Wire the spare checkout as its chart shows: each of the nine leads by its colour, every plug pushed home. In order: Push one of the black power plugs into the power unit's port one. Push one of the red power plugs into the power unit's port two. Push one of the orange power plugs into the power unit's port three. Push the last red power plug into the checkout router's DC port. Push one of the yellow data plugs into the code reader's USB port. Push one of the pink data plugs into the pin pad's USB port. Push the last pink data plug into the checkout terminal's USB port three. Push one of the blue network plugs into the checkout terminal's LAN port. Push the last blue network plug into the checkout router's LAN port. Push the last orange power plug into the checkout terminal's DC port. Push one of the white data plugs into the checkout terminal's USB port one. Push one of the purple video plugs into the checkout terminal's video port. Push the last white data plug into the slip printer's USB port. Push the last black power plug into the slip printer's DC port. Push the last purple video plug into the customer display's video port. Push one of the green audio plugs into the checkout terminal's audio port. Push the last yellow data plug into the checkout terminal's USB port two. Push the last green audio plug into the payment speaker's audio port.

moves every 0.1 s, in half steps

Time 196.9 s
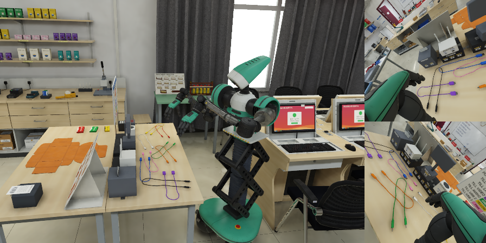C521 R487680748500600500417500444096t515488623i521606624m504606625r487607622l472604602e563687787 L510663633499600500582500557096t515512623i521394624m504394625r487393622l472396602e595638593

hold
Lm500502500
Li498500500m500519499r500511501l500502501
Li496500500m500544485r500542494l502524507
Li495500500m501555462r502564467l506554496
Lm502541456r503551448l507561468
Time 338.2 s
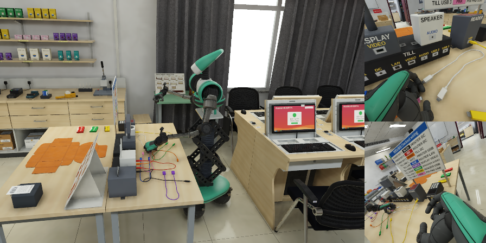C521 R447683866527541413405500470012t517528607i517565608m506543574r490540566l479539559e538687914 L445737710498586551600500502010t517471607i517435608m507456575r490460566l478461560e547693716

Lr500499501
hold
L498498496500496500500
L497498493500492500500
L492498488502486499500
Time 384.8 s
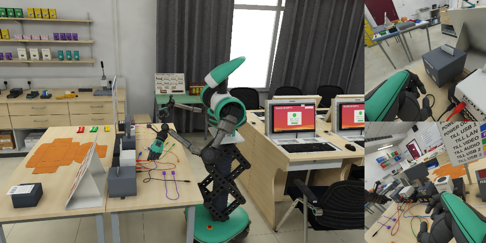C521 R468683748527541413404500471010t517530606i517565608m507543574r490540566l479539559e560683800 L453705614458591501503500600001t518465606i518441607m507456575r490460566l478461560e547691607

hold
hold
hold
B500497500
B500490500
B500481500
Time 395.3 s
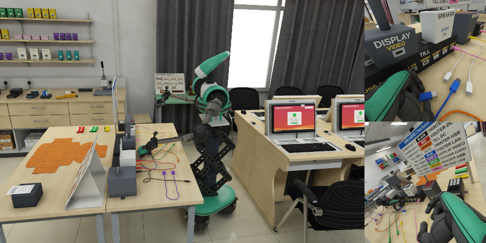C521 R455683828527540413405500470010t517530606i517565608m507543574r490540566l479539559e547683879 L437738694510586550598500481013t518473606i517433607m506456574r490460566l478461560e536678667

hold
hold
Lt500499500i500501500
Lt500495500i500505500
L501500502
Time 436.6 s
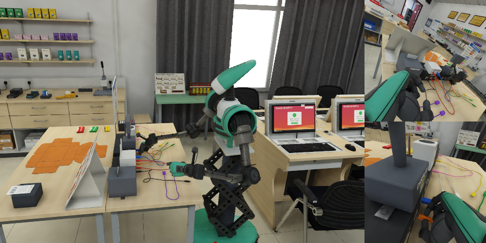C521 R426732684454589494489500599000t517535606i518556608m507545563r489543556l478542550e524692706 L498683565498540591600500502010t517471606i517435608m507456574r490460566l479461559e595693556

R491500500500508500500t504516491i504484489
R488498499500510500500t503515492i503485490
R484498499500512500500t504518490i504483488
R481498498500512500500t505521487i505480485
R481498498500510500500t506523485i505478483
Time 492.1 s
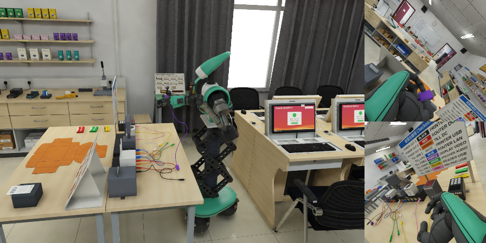C521 R456684825526541413404500471009t517530606i518564608m507543574r490540566l478539559e550676880 L477616658432514572572500569007t518469607i518438608m507455563r490457555l478459551e584673653

L467542527491496491500
L479526517495496494500
L490512507
hold
hold
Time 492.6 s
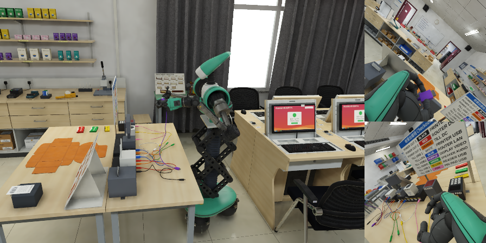C521 R457684825526541413404500471009t517530606i518564608m507543574r490540566l478539559e550676880 L472623662431520569571500571007t518469607i518438608m507455563r490457555l478459551e585672652

hold
hold
B500499500
B500491500
B500479500
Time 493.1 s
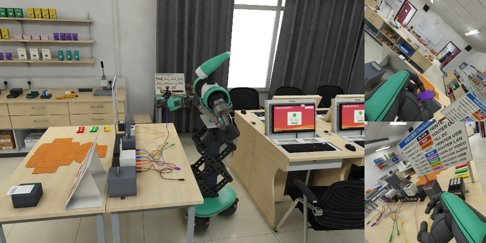C521 R456683825526542413404500471009t517530606i518564608m507543574r490540566l478539559e550676881 L472623662431520569571500571007t518469607i518438608m507455563r490457555l478459551e585672653

B500467499
B500458499
B500452499
B500450500
B500452499
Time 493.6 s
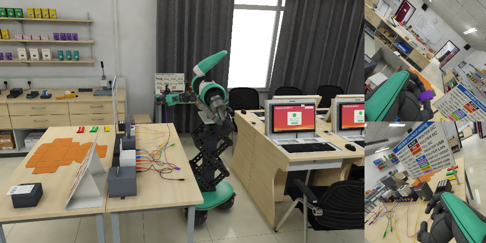C521 R453684850526541413404500472009t517530606i518564608m507543574r490540566l478539559e547676902 L468623687431520569571500571007t518469607i518438608m507455563r490457555l478459551e582672674

B500458499
B500467499
B500479500
hold
hold
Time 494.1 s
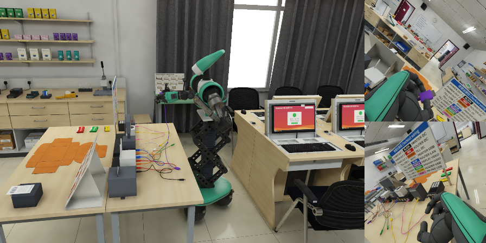C521 R451684863526541412404500472009t517530606i518564608m507543574r490540566l478539559e545676917 L466623700431521569571500571007t518469607i518438608m507455563r490457555l478459551e579672689

hold
hold
hold
hold
hold
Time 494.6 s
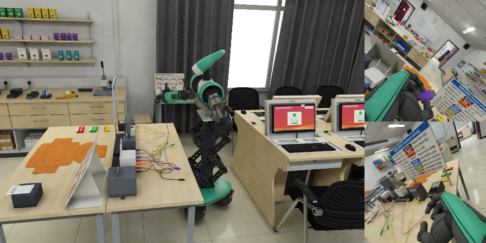C521 R451684862526541413404500472009t517530606i518564608m507543574r490540566l478539559e545676917 L466623699431520569571500571007t518469607i518438608m507455563r490457555l478459551e579672689

Lt501474483i506528478
hold
hold
hold
hold
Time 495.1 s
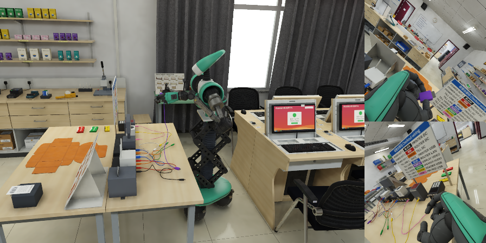C521 R451684862526541413404500472009t517530606i518564608m507543574r490540566l478539559e545676917 L466623699431520569571500571007t516469607i518437608m507455563r490457555l478459551e579672689

hold
L499510494499498498500
L501526488496498495500
L499548480491496491500
L499566471487492486500
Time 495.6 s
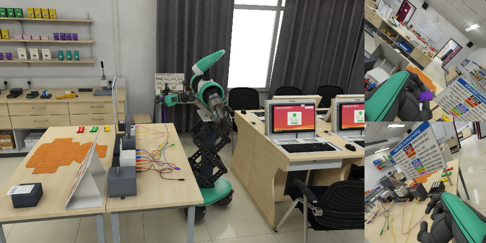C521 R451684862526541413404500472009t517530606i518564608m507543574r490540566l478539559e545676917 L466628696431525568570500572007t516469607i518437608m507455563r490457555l478459551e581673690

L497586461485490483500
L495604453483488479500
L496612451480488476500e528500511
L497612453480486476500e526494507
L494612461482484476500
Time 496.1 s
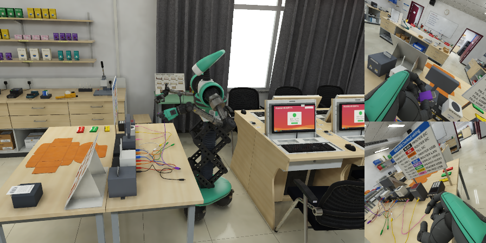C521 R451684862526541413404500472009t517530606i518564608m507543574r490540566l478539559e545677917 L464658683431549553561500580007t516469607i518437608m507455563r490457555l478459551e587674693

L491614473484482477500
L485616487485480478500
L481618498485478478500
L478618509488476479500
L475616517490474478500
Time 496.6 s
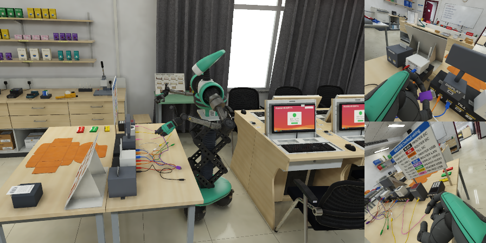C521 R451684862526541413404500472009t517530606i518564608m507543574r490540566l478539559e545677917 L460687680434566535547500588007t516468607i518437608m507455563r490457555l478459551e586677695

L472612525490470478500
L467604534492464479500
L461592543493458481500
L453580554495454480500e399562549
L447568561496452482500
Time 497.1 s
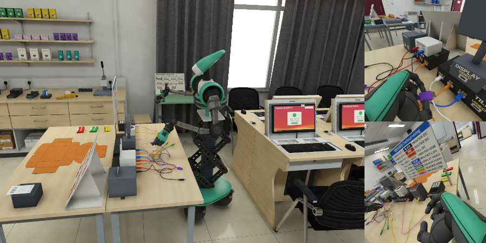C521 R451684862526541413404500472009t517530606i518564608m507543574r490540566l478539559e545676917 L450716691441581507511499599007t516468607i518437608m507455563r490457555l478459551e569691704

L443556565497452484500
L441548562498460487500t505472481i506529479
L442542555499470489500
L446536544501482493500
L449530533501492497500
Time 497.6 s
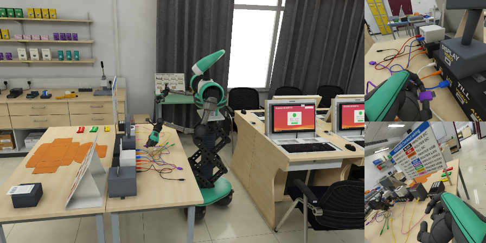C521 R451684862526541413404500472009t517530606i518564608m507543574r490540566l478539559e545676917 L436728704449586491483500599007t516468607i518437609m507455563r490457555l478459551e542699722

L456524524
L463520520500500500500
L474514515
L483508511
L493502503
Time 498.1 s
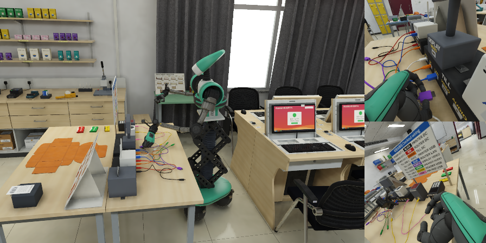C521 R451684862526541413404500472009t517530606i518564608m507543574r490540566l478539559e545676917 L428732709450586491483500599007t516468607i518437609m507455563r490457555l478459551e533698728

hold
hold
hold
L490500498499498503500e489494496
L479498497497494504500
L473498495497492504500
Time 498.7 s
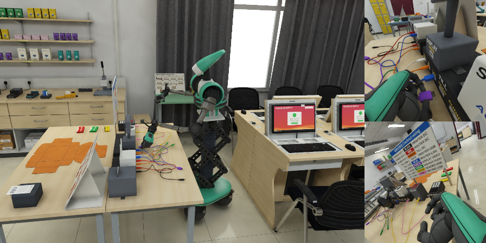C521 R451684862526541413404500472009t517530606i518564608m507543574r490540566l478539559e545676917 L426732708448585489480501598007t516468607i518437609m507455563r490457555l478459551e531697728

L476498496497492504500
L485498496
hold
hold
hold
L500500500500496500500
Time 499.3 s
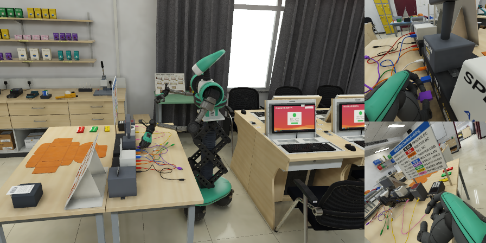C521 R451684862526541413404500472009t517530606i518564608m507543574r490540566l478539559e545676917 L423732708448584487478502597007t516468607i518437609m507455563r490457555l478459551e527695729

L497500499500494500500
L495500498
L492500497500498500500
L489498496500498500500
L489498496e485490492
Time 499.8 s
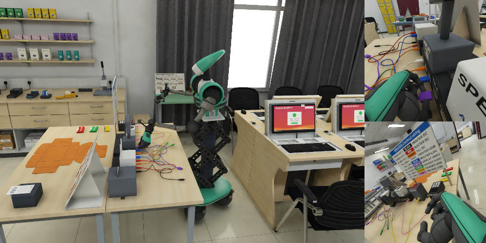C521 R451684862526541413404500472009t517530606i518564608m507543574r490540566l478539559e545676917 L421732707448584485475502597007t516468607i518437609m507455563r490457555l478459551e525694731

L488498499501498502500e485488487
L488498497501496502500e484488490
L485496496500496500500
L483496497
L481498498500498500500
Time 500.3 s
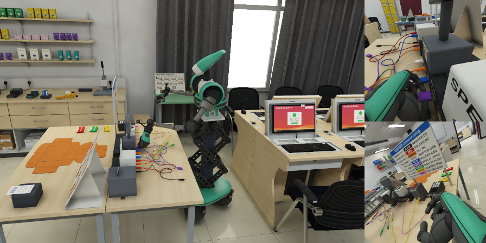C521 R451683862526541413404500472009t517530606i518564608m507543574r490540566l478539559e545677917 L420732707449584483472502596007t514468606i518437609m507455563r490457555l478459551e522692729

L479498497501496502500
L479498497501496502500
L480496496498496501500
hold
hold
